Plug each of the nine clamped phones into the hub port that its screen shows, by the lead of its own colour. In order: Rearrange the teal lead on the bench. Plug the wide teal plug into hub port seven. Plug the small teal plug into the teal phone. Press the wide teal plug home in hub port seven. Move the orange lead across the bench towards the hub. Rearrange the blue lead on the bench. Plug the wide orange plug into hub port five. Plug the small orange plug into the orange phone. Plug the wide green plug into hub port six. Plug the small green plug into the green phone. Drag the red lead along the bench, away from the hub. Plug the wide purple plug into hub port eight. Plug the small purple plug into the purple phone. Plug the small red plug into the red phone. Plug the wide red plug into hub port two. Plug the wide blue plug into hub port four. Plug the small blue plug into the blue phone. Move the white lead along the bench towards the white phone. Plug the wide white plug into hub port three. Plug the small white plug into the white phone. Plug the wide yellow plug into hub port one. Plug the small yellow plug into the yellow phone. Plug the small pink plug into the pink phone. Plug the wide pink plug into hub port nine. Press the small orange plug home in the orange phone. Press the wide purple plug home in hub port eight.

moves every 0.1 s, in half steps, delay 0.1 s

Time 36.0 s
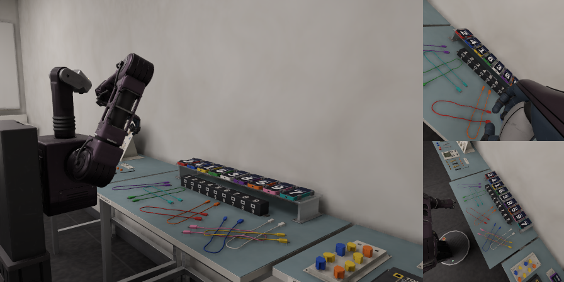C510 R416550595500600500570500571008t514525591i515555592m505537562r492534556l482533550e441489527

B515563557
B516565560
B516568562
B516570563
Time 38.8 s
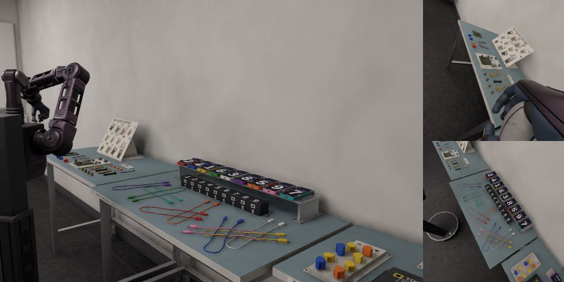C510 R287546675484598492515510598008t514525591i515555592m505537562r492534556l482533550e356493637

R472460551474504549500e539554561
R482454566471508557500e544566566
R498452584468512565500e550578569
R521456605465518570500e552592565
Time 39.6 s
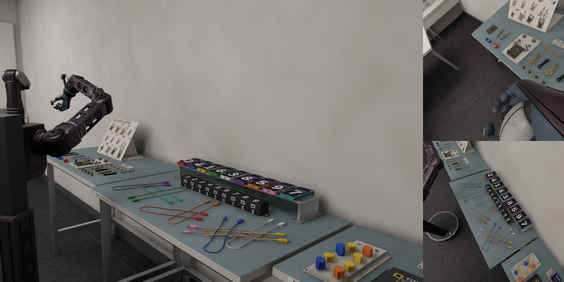C510 R298532718409533474502565576008t514525591i515555592m505537562r492534556l482533550e376530662

R658580638464546564500e549624512
R673608620465550556500e544616501
R678632594466552548500
R675646568469550542500
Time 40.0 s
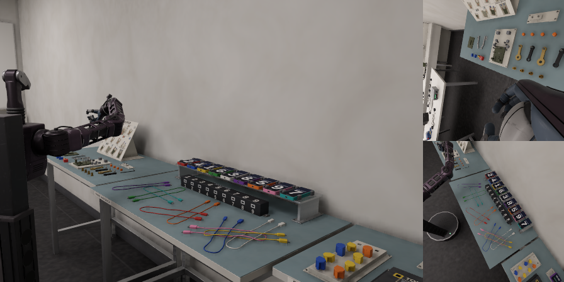C510 R334553746401489507495583556008t514525591i515555592m505537562r492534556l482533550e385555663

R660646542472546533500
R641638519475542525500
R619620503479536520500
R590594493484528514500
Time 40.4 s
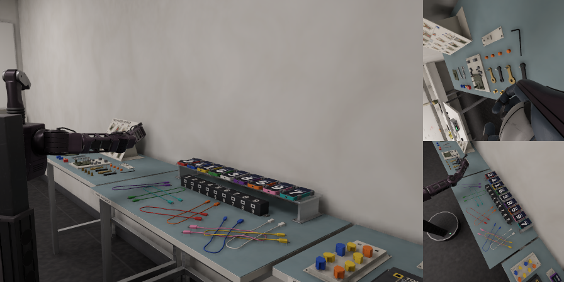C510 R366582753412473540491590542008t514525591i515555592m505537562r492534556l482533550e390571658

R560564491489520509500
R531534494494510503500
R509510495
hold
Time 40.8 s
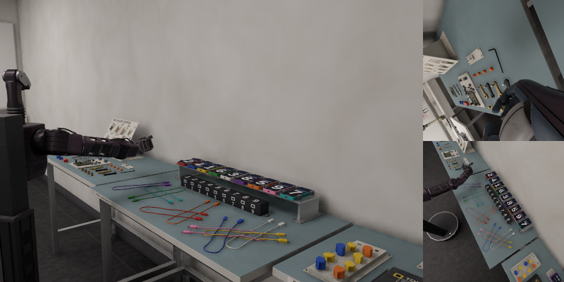C510 R375591752418472549491592538008t514525591i515555592m505537562r492534556l482533550e391575656

hold
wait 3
R496496498
hold
hold
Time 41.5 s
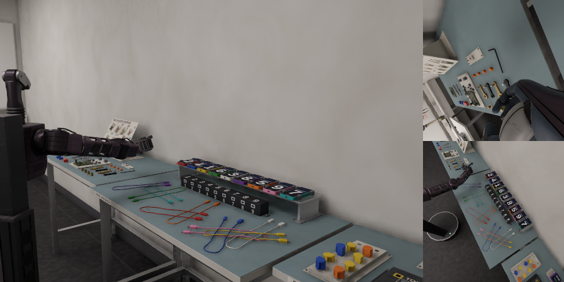C510 R375591752418472549491592538008t514525591i515555592m505537562r492534556l482533550e392575656

hold
R496496498500502500500
R496488503501504504500
R495476509503506508500e493506505
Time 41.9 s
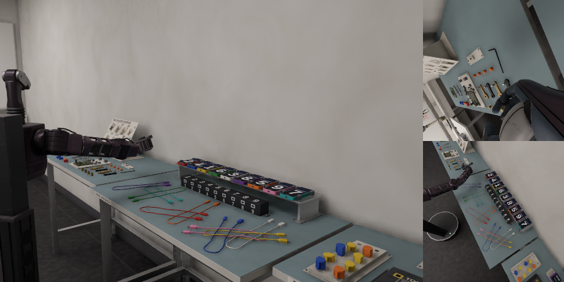C510 R375590752419471550491592538008t514525591i515555592m505537562r492534556l482533550e392575656

R492462519504510515500
R493450525507514521500
R496436530508518529500
R500422532509520537500e485500510
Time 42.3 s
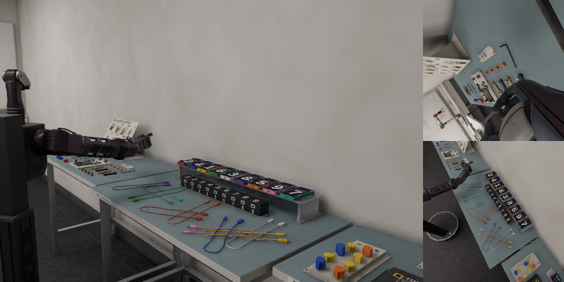C510 R375579758429457556481588543008t514525591i515555592m505537562r492534556l482533550e390575657

R506410533511524544500e482506512
R516404532512526552500e478506513
R529400528511526560500e478502513
R543400523512526568500e476500513
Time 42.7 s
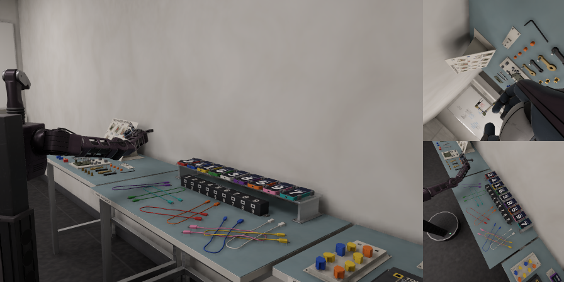C510 R380558766462431562459573555008t514525591i515555592m505537562r492534556l482533550e386576660

R559404515511528578500e476508513
R576414507510526586500e477506509
R589432497511524592500e474508511
R602456490510522600500e470508512
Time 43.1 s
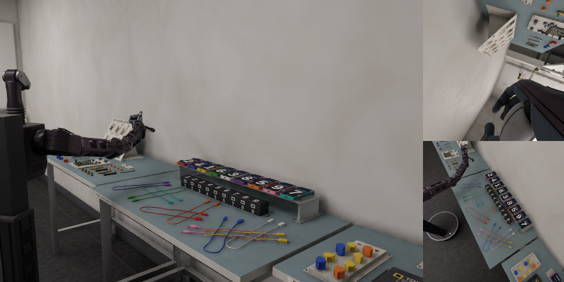C510 R398540768521422558436534569008t514525591i515555592m505537562r492534556l482533550e381576663

R611486483511522606500e470512510
R612516475511520608500e470514510
R610550471512518612500e467514510
R603582466514518617500e465514510
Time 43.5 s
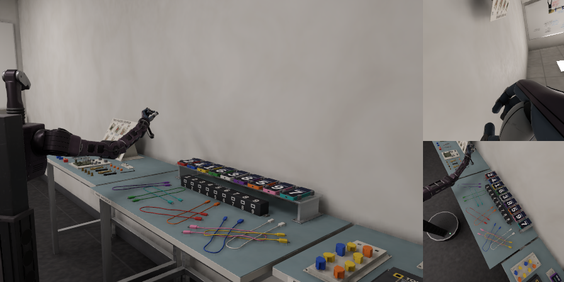C510 R425544763579460546442477578008t514525591i515555592m505537562r492534556l482533550e375579665

R585616466512516616500
R565640466510518616500e465514508
R536658468504522613500e465506510
R499660476493526608500e464486516
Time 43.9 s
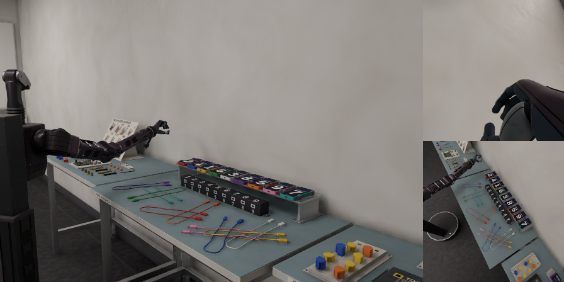C510 R440575757588534534491441580008t514525591i515555592m505537562r492534556l482533550e368581666

R468624484477526586500
R455558490470524551500
R463502491469522522500e497440512
R475468489473518505500e501436512
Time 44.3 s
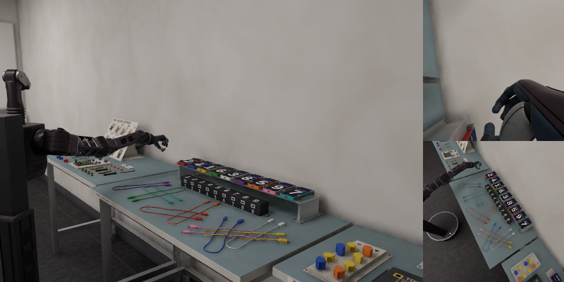C510 R433593754569572510529461587009t514525591i515555592m505537562r492534556l482533550e364573670

R480450485476516495500e503446510
R484442484481518488500e503452504
R490442483486516484500e503458504
R492444485490514485500e502462502
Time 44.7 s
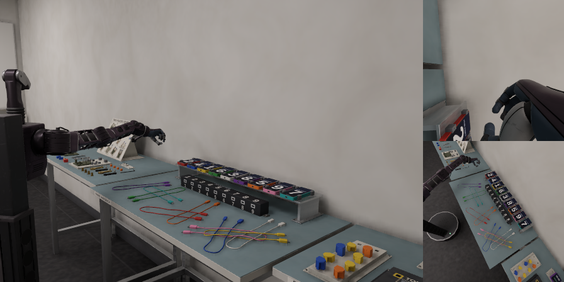C510 R430582750573567491538470588009t514525591i515555592m505537562r492534556l482533550e364562671

R492448485494512487500
R491454489496510487500
R493462489497508490500
R497476492499506492500
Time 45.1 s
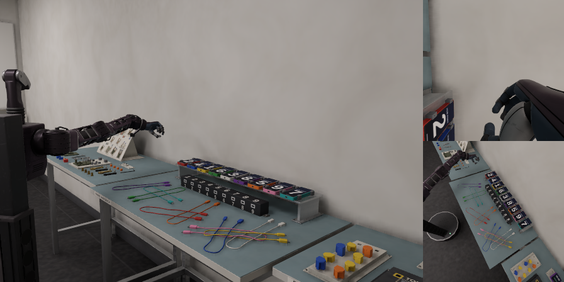C510 R429572748578560483542470586009t514525591i515555592m505537562r492534556l482533550e364557671

R497486496
hold
R497498496
hold
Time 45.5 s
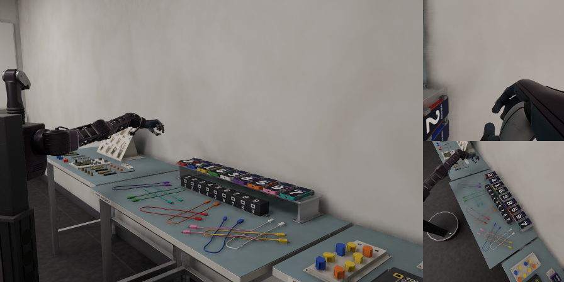C510 R429571748579559482542469585009t514525591i515555592m505537562r492534556l482533550e364557671

hold
hold
R502494496502502502500
R511484491505502507500
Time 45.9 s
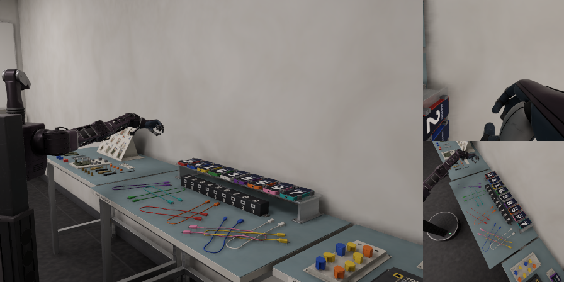C510 R429570748578559482543469585009t514525591i515555592m505537562r492534556l482533550e365556671

R524474485508500513500
R533470480512500518500
R544464473517500522500e508470499
R555466462521500527500
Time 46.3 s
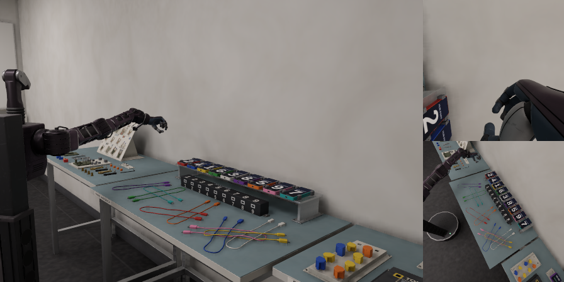C510 R437565744570570487547468582009t514525591i515555592m505537562r492534556l482533550e366552671

R562474451523502529500
R566488442527504529500e507468493
R562506435529504530500e503464494
R555530428527506529500e501464492
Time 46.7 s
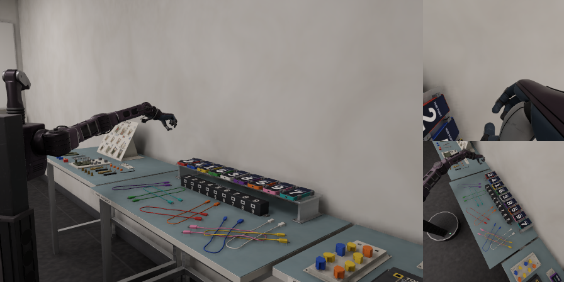C510 R450563733552585501556464575009t514525591i515555592m505537562r492534556l482533550e367545669

R542554423523510529500e503464492
R523578424518512530500e503462490
R497596429512512530500e501464492
R472608434507510529500e497466492
